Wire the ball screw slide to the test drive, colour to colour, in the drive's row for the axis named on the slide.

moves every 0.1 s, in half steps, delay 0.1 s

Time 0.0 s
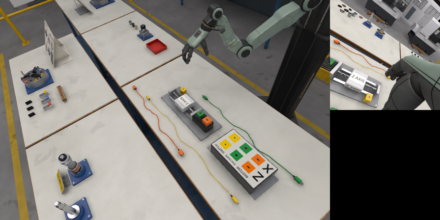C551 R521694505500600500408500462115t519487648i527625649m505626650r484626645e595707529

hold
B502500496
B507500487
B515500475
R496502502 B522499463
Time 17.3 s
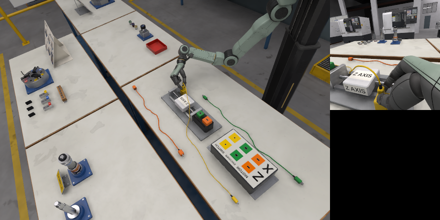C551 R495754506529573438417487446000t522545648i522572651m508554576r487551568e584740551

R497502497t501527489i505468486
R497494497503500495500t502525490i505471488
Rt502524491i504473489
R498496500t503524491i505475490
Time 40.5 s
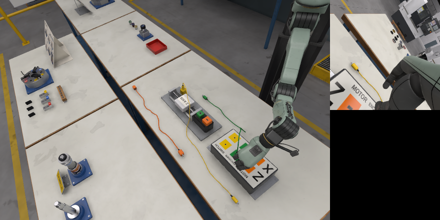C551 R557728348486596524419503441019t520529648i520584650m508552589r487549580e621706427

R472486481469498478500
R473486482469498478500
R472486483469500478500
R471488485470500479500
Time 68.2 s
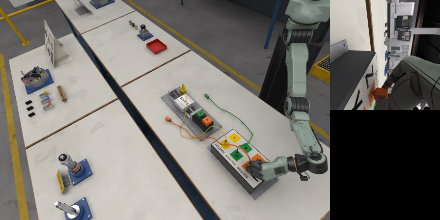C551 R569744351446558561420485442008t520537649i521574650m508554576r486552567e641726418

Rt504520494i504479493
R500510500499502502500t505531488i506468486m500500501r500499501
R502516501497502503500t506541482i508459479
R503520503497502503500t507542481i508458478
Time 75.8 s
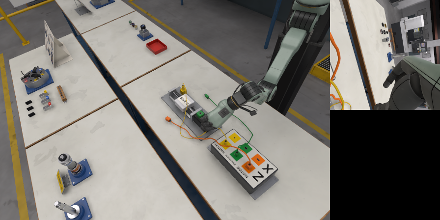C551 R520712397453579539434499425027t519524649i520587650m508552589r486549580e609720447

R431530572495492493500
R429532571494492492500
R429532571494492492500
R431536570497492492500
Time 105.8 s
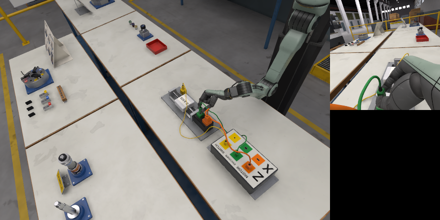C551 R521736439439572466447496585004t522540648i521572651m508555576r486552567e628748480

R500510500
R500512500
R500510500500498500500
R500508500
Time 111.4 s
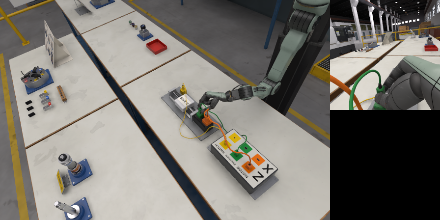C551 R521740440436569467440481578001t527544648i521573651m509554576r486552567e635752486

R498490499497502495500t496522491i505471488
R497482500497502497500t498521492i505474490
R499480501497502497500t498514495i501481493m500501499
Rt502508498i497487496
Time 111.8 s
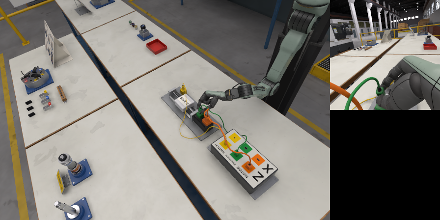C551 R521737440437570466441485579002t521542648i526572651m509554575r486552567e633751484

R500496500
Rt504511497i501489496m500500501
Ri501490497
hold
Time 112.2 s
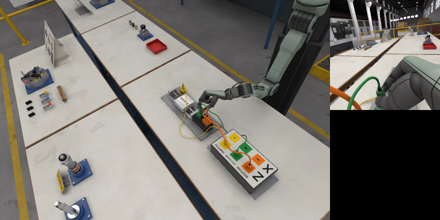C551 R520736440438570466441486579004t523540649i522572651m509554575r486552567e632750483

hold
R500502500493504499500
R500504500484508500500t501510497
R500504500484510500500
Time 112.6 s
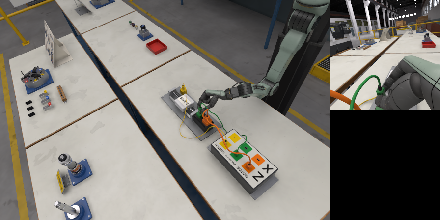C551 R520737440437569465443489581004t524541649i521573651m509554575r486552567e632750483

R500506500487508499500
R500508500
R502510501497500500500
R500510500
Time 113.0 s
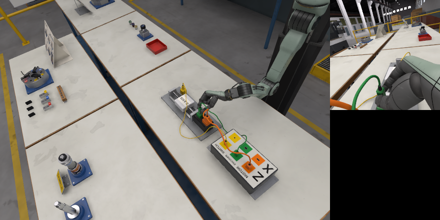C551 R520738440436566462446496584004t524541649i521573651m509554575r486552567e632750483

R500510500
R500510500
R501510498
Rt501511497i502488497
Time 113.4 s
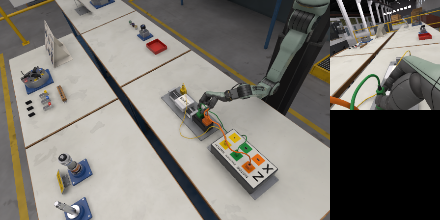C551 R520740440435566462446496584003t524541648i521573651m509554575r486552567e633751484

Rt502513496i502486496
Rt502515495i502484495
Rt503517494i503482494
Rt503519493i503480493
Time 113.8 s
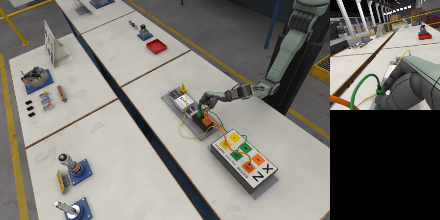C551 R521740440435566462446496584003t525541648i521573651m509554575r486552567e633751485

R500510497506498502500t504529488i506470487m500499501r500499501
R502522494515494508500t505541479i509457478
R504526490515492508500t504541479i509457477
Ri509456477
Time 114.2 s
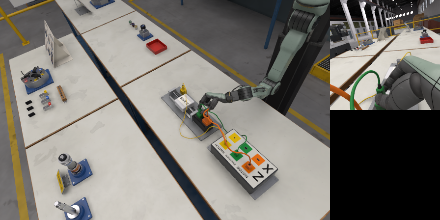C551 R521742440434566464444488582000t527544647i521573651m509553576r486551568e635752485

R500516494
Ri510455476m500501499
hold
R500518494504496501500
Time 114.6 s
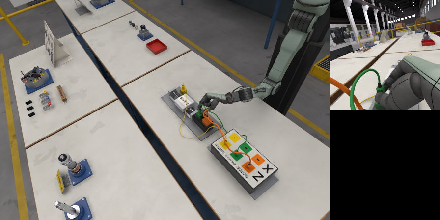C551 R521742440433565465444486581000t528545647i521574651m509554576r486551568e636752486

R501522493510490504500
R502526491513484506500
R502528491515482508500t501536481
R505526491512486505500
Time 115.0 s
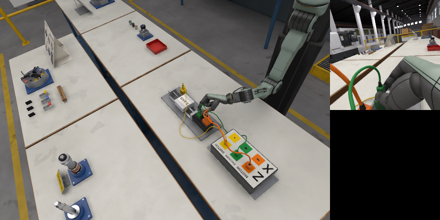C551 R521744439432564464438476575000t529547647i521575651m509554576r486551568e639753489

R502524491t497535482i510452474
hold
hold
hold
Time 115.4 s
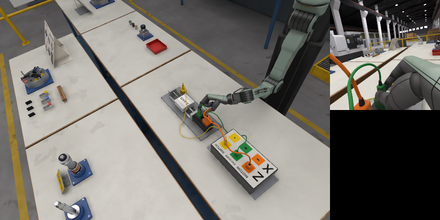C551 R522744439432563464436472572000t529549646i520577651m509554576r486551568e642754491

R497512497492504491500t495528487i508455480r500501499
R496504499486508485500t494523490i507460483
R494498500488508487500t495521491i507464486
R496490499490504491500t495520492i505467488
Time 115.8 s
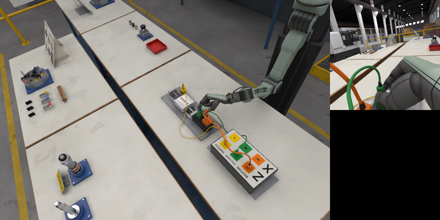C551 R521743439434565463438480576000t528546647i521575651m509554575r486552567e640754489

R499492499494502495500t497519492i505470489
Ri505472490
Rt499519493i505474491
Rt499518493i505475491
Rt499514495i503481494
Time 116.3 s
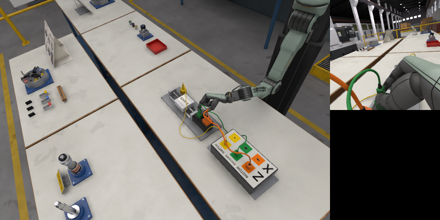C551 R521743439435566462439485578001t526544648i522574652m509554575r486552567e638753488

R500496497t499505498i500493498
R500498497t499500500i498500500
Ri500501500
R501498499t500499500
R507488504i500500499
R519476512t500497500i500502499
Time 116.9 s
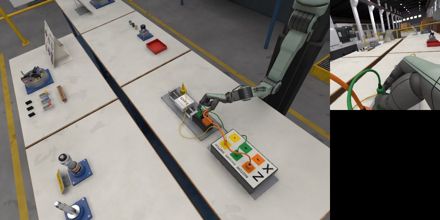C551 R521742439435566462439484577005t525542648i521577652m509554575r486552567e638753488

R538458523t498493500i499506498m500498503r500498504
R553444531t496490500i499508498m500499505r500498506
R556432533t495492500i499504499m499499509r500499506
R554426532m499499509r500499507
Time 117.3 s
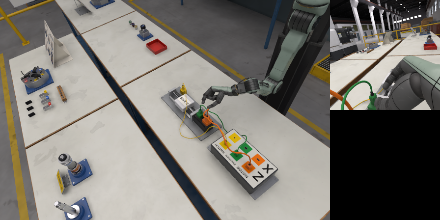C551 R531732445435565461438484577015t523534648i520583649m509553579r486550571e640754490

R551426529t498498501i500498501m500500504r500499506
R547432525m500500503r500498505
R534448519i500498500m500500503r500499503
R519466512t499500500m500500503
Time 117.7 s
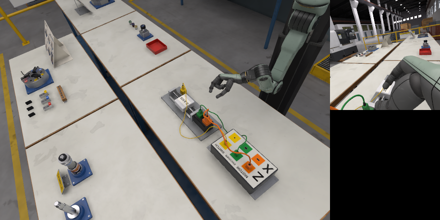C551 R542716451435565461438484577018t520531649i520583650m508552586r486549579e640754489

R509484505m500500503
R501496501
hold
hold
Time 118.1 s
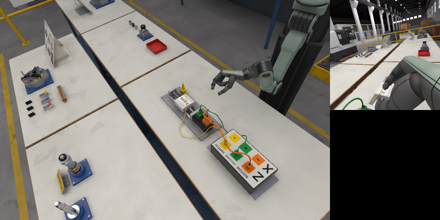C551 R543713452435566462439484577017t519531649i520582650m508552589r486548580e639753487

hold
hold
hold
hold
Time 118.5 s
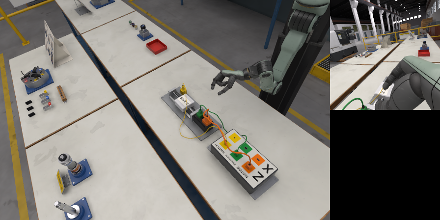C551 R543713452435566462439484577017t519531649i520582650m508552589r486548580e639753487

hold
hold
hold
hold
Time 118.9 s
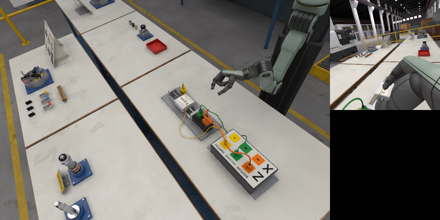C551 R543713452435566462439484577017t519531649i520582650m508552589r486548580e639753487

done
